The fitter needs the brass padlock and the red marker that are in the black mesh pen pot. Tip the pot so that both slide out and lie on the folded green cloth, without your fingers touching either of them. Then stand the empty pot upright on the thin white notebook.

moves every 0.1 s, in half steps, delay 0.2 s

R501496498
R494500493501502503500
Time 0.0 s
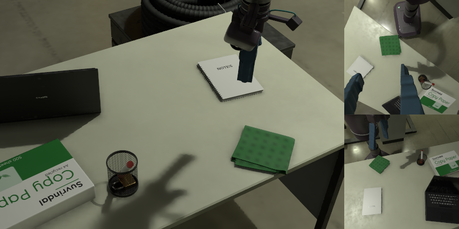C542 R548707510500600500474500403116e580582490

R483508484503502508500
R463522471505504518500
R443534456508508526500
R426542446512510533500
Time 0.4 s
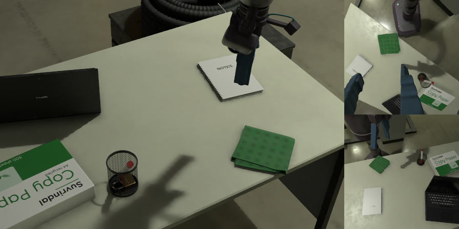C542 R544710507494600502472500404116e579583488

R421544441513510536500
R419542441512512538500
R418544438512512538500
R421542441512514533500
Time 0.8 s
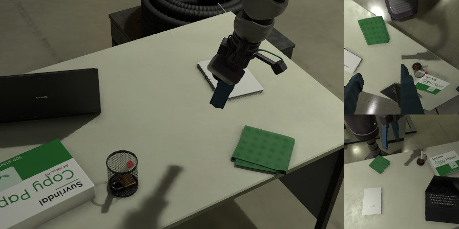C542 R529719497474596511466502406116e574588479

R423542440511520529500
R420542443513524525500e424576375
R420540443512526523500e429580358
R426540446511526520500e440584347
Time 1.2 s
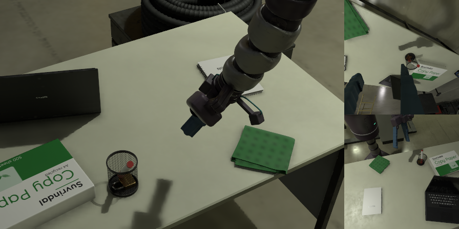C542 R511729485458587524454502411116e559601460

R430532450512524518500
R442530457511522516500
R444528463511518516500
R453532467509514515500
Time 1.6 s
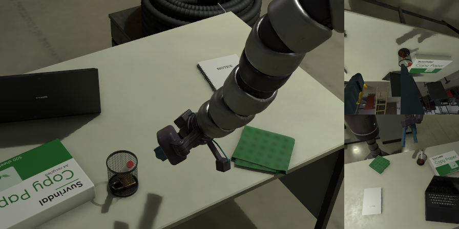C542 R495737474454580539437502422116e547618428

R450538465508514517500
R444556469514518519500
R448566484518520519500e430594496
R449556491521514522500e448610484
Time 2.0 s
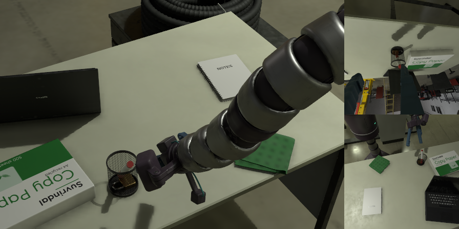C542 R485745468453572551427501431116e544633412

R455554498523514523500
R461546500519512521500
R472534499514508517500
R486518498510502511500
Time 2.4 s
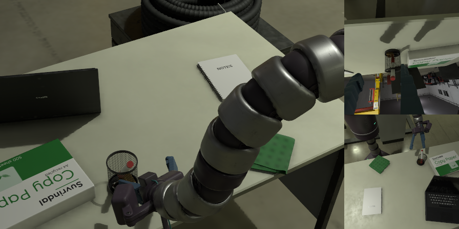C542 R474760468454556569417502444116e529660409

hold
hold
R498494504
hold
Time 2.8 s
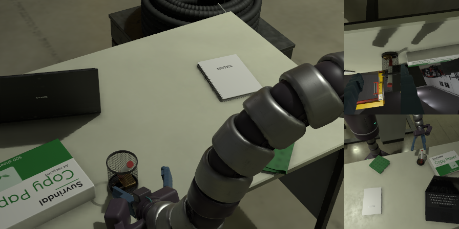C542 R472762467453550573416501445116e529667407

R498500505
R493504512
R485514529
R476522546
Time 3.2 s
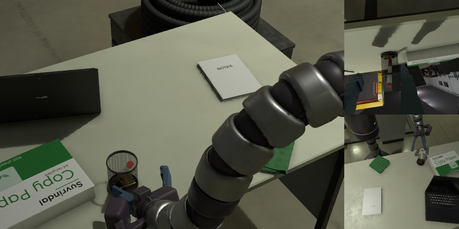C542 R471763469453550572416501445116e528668408

R470530559
R472534560
R473532556
R480528550
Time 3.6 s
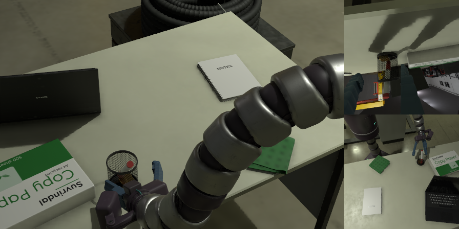C542 R464770480454550573416501446116e525676418

R489524541
R495516533
R500510524
R502504516
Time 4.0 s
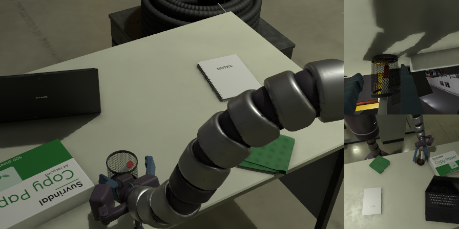C542 R461775489453550573416501446116e524683427

R502502510
R502500505
hold
R504496502
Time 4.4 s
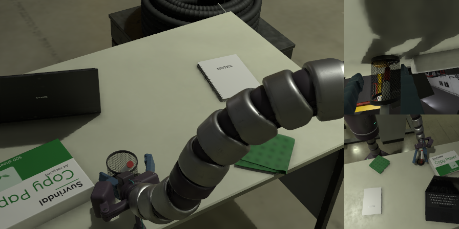C542 R460776492453550572417501445116e524684429

R504496502499500502460
R502496501499500502460
R502496501500500500460
R502496501500500500460
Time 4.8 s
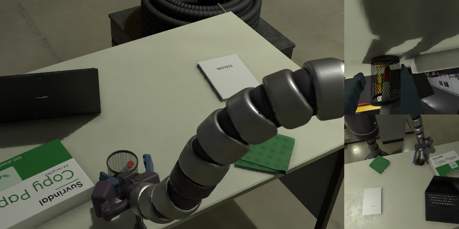C542 R461776492452550572417500445104e524684429

R502496501500500500490
R502496501500500500490
R502496501500500500490
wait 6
R504494500
hold
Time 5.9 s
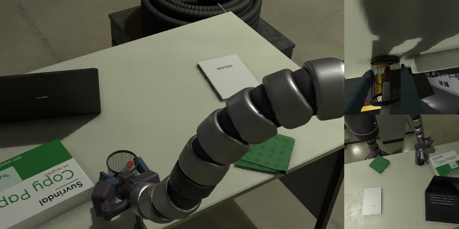C542 R461776492452550572417500445086e524684429

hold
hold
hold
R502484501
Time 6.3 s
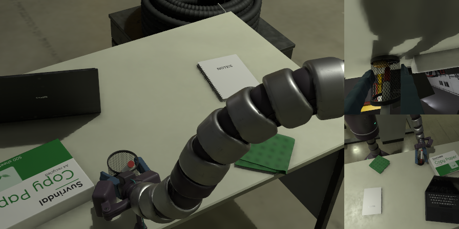C542 R461776492452550572417500445086e524683429

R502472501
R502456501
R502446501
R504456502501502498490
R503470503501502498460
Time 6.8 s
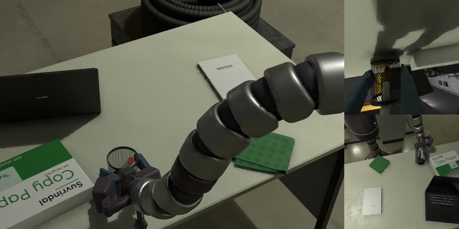C542 R461770491451550572417499444088e524675429

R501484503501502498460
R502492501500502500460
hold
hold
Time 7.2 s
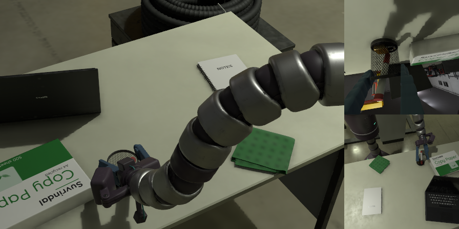C542 R461765492452550572417500445088e523671429

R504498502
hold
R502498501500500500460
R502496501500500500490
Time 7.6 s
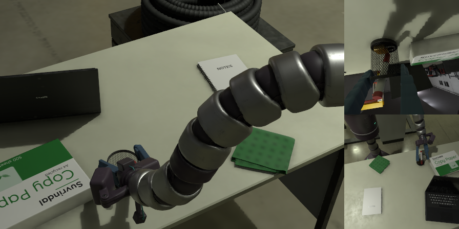C542 R461765492452550572416500445086e523672429

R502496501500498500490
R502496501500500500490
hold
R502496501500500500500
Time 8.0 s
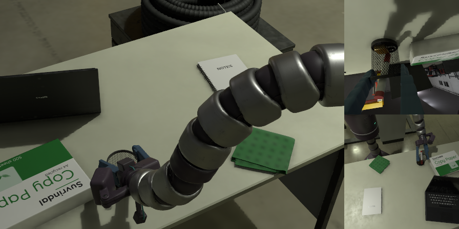C542 R461765492452550572417500444083e523671429

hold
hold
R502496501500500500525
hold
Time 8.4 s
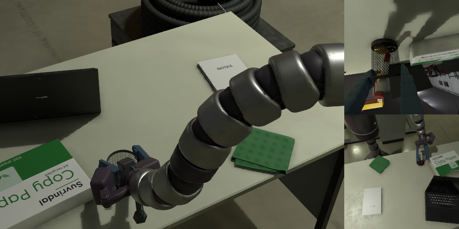C542 R461765492452550572417500445083e523672429

hold
hold
R502498501
R500502500
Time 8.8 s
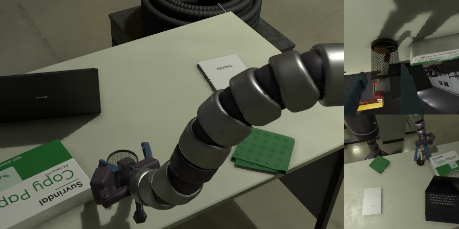C542 R461765492452550572417500445108e523671429

R501508498
R499518497
R498526499
R500532500
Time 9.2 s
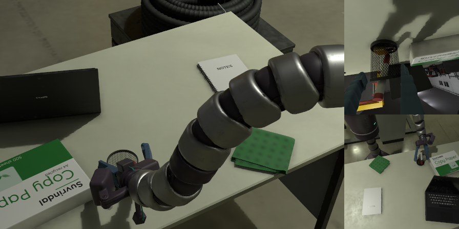C542 R461766492452550572417500445108e523673429

R504534502
R507528503
R509518504
R509506504
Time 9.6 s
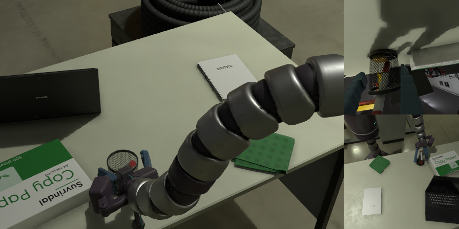C542 R460774491453550573416500445108e524682428

R507500505
hold
hold
R500496500500500500460
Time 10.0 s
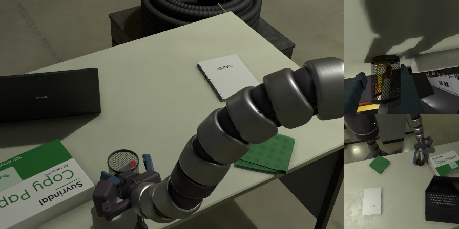C542 R461776492452550572417500445108e524683429

R502496501500500500460
R502496501500500500460
R502496501500500500460
R502496501500500500490
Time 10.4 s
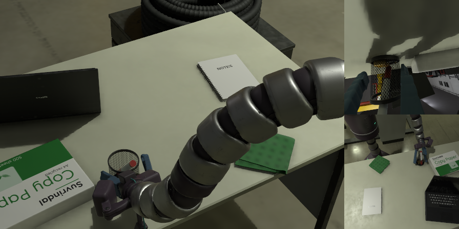C542 R461776492452550572417500445096e524683429

R502496501500500500490
R502496501500500500490
hold
hold
hold
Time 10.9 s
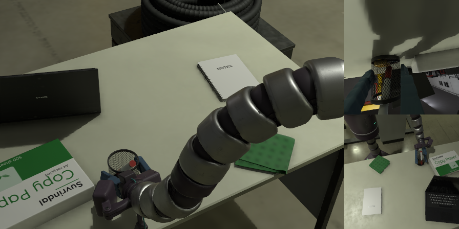C542 R461776492452550572417500445085e524683429

hold
R502486501
R502474501
R502456501
R502446501
R504454502
R502468501
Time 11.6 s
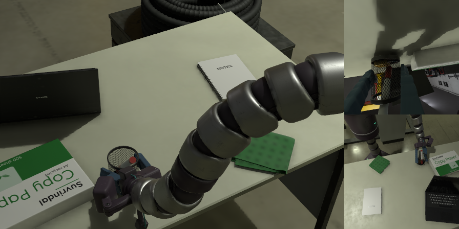C542 R461771492451550572417500444085e524678429

R500482500
hold
R504496502
hold
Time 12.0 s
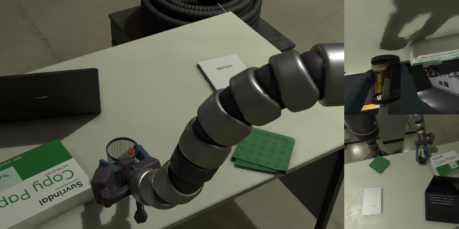C542 R461765492452550572417500445085e523671429

R505494502
R515492506496504500500
R527488514491508500500
R548482525484514502500
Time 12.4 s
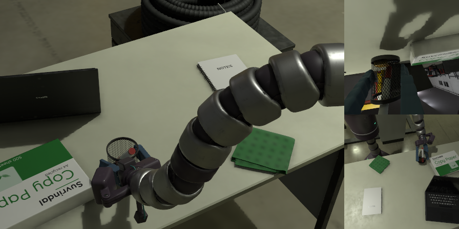C542 R462764492452550572417500445085e523670429

R568478534479520504500
R578474541474526504500
R583476540472528503500
R580474541472528503500
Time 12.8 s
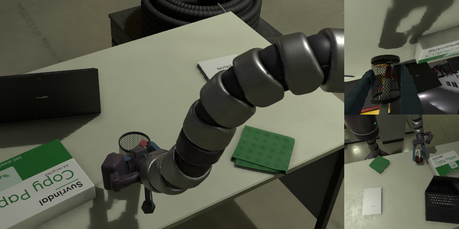C542 R471761497456556570413491452085e525662434

R581478540472528505500
R578484536472528505500
R575486537473526508500
R574492536473526506500e527456562
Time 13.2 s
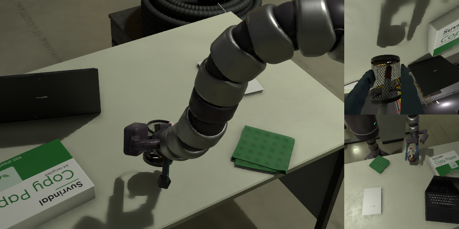C542 R490757506467570563406477476085e531643451

R574496536473526508500
R571492537473524508500
R577496534471526507500
R573494534472526510500
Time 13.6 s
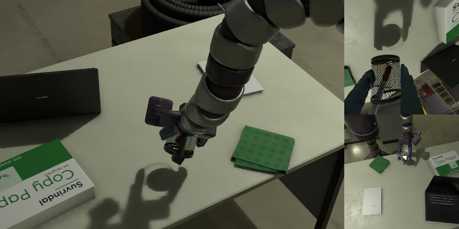C542 R502755513471578556405468496085e536636461

R571494533472524510500
R573498532472524510500
R570498530474524510500
R565498531473524512500
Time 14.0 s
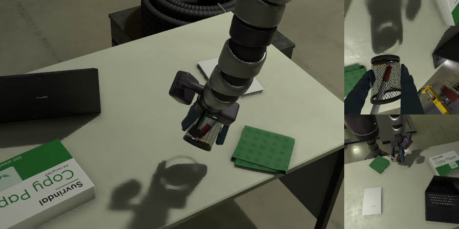C542 R518755520474586543410462520085e550629485

R564500528474524515500
R567500527474524515500
R566500524472524514500
R563500525472524514500
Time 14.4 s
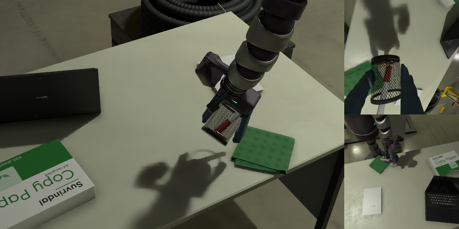C542 R532755528471591532419460543085e572628507

R560500526474522515500
R556504522476524516500
R548508519476524516500
R540514513476524516500
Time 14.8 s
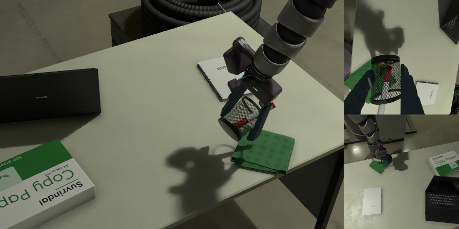C542 R547756535465592518436462567085e603632525

R533516514478524516500
R529516513479524517500
R529514515479526517500
R526512509479524517500
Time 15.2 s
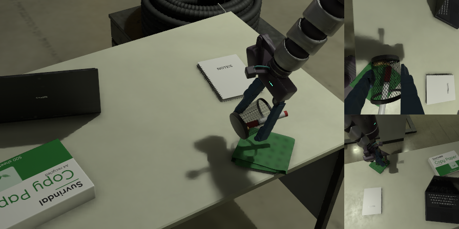C542 R554760537457590510452468581085e617638529

R526512509483522514500
R523510508486516511500
R515504506491510507500
R506498501497506503500
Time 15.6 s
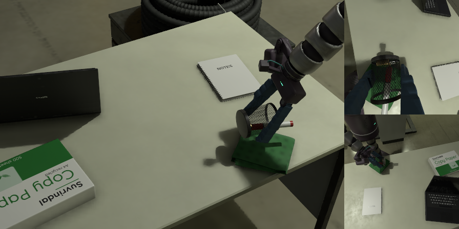C542 R560764540447585505471476593085e631646530

R501496498
hold
hold
hold
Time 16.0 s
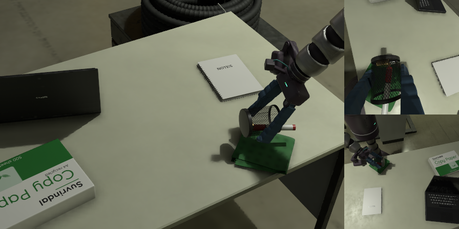C542 R562765541445583505477479595085e634649530

R501494498497500501500
R502496496497500503500
R503500497498500505500
R504504495498500510500
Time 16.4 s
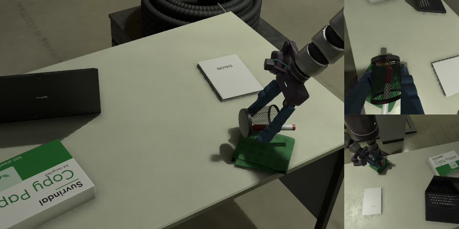C542 R561765541444583504477480595085e634649531

R504510495496500514500
R502514495497500516500
R500514496497500516500
R491508496497500512500e488524512
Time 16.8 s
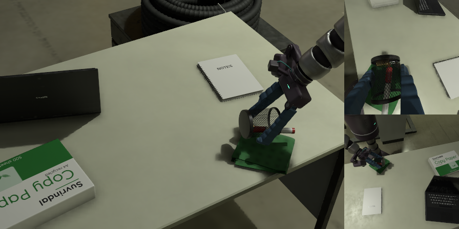C542 R562768541438578502478480596085e638655530

R479504493499500508500e477514512
R474502491500500504500e473510506
R468496488e471504502
R464494488e464498502
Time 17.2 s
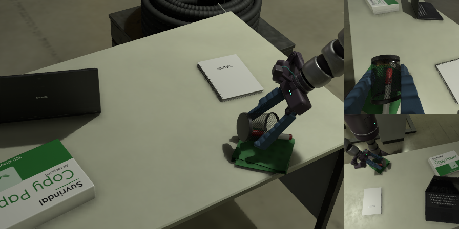C542 R559771540432573501480480596085e634659532

R460494487e462496503
R458494486499500497500e454492500
R456492485e451494498
R454494484e451496498
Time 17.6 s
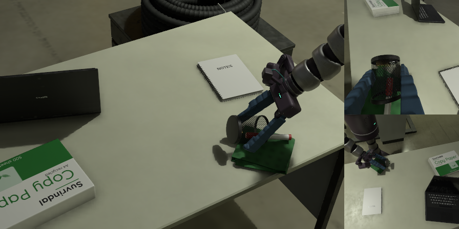C542 R550771538432573501480480596085e625658532

R456496485e453498497
R464496487e459498499
R476494490e471498501
R487494494e484498502
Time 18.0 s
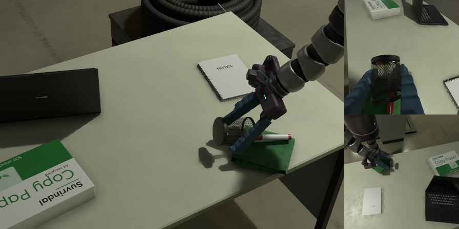C542 R540771535432574500479480596085e615658531

Re493500501
hold
hold
hold
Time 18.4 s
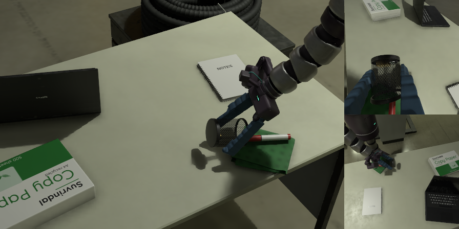C542 R538771534432573501479480596085e613658531

hold
hold
R500494496
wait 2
R502496496
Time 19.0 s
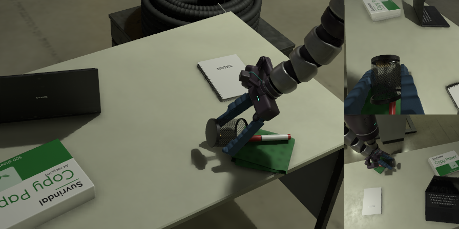C542 R537770534432573501479480596085e613658531

hold
R502496496
R500498491496500498500
R495498481493500497500
R488500467487498494500
R485502454484496493500
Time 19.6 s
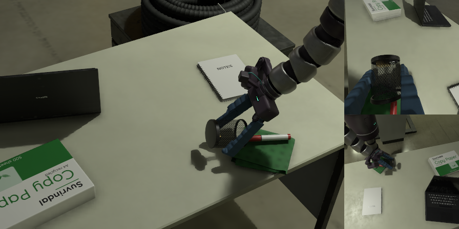C542 R537771532433574499479483596085e612657531

R485504450479496493500
R489504450476494496500
R496502455472494499500
R505502463474494504500
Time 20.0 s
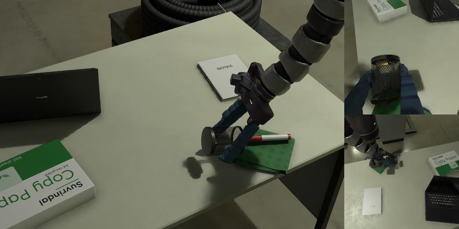C542 R533772524436576488477495597085e603656532

R507498475480496511500
R507494488487498514500
R505490498494500515500
R506490501496500514500
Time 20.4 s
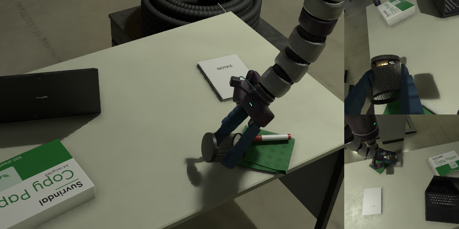C542 R533773517434571473472511596085e598659537

R505492498498500510500
R505494498498500505500
R503494497498500505500
hold
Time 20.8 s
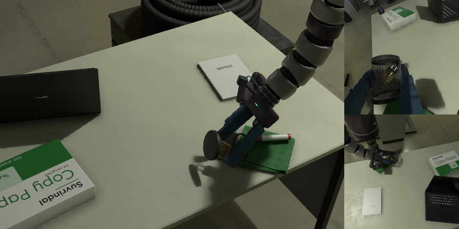C542 R534772517429564471471511595085e603664539

R501494498500502504500
R501494498500500504500
hold
R503496499499500502500
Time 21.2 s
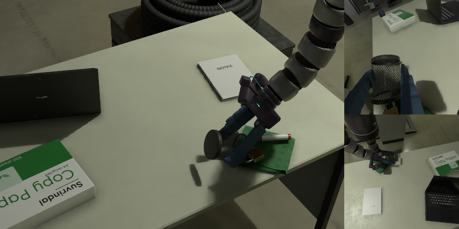C542 R534772517427562471471510595085e605665540

R501496498
hold
hold
hold
R521496483500496500500
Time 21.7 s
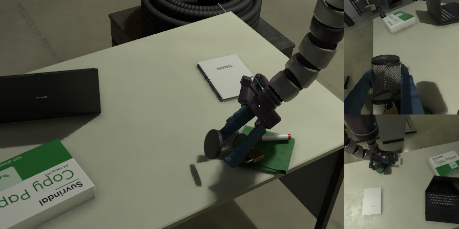C542 R534771517426561471471511595085e605666540

R536496472500492500500
R533496484
R525500502
R521502511
